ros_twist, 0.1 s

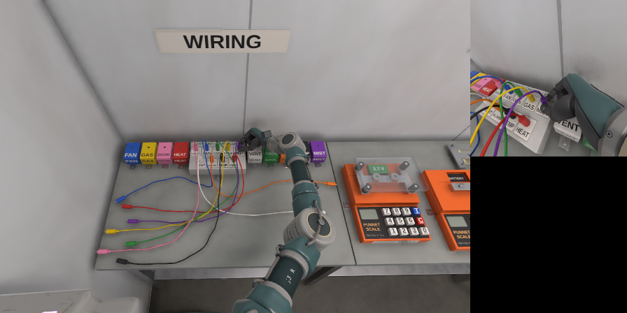R 708 -219 60, -9 71 -70, 99 13 0, 1, tips 18 35 124, 16 59 126, 6 45 62, -10 43 56, -22 42 51. Base. Camera 114 -176 910, 54 -2 -84, -2 -100 1

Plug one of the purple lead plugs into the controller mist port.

twist: {linear: {x: 0.000, y: 0.000, z: 0.000}, angular: {x: 0.00, y: 0.00, z: 0.00}}
gripper: {position: 0.000}
thumb: {thumb_x: -0.012, thumb_y: -0.065, thumb_z: 0.042}
index: {index_x: -0.028, index_y: 0.066, index_z: 0.059}
middle: {middle_x: 0.000, middle_y: 0.000, middle_z: 0.000}
ring: {ring_x: 0.000, ring_y: 0.000, ring_z: 0.000}
little: {little_x: 0.000, little_y: 0.000, little_z: 0.000}
cmd_vel: {linear: {x: 0.000, y: 0.000}, angular: {z: 0.00}}
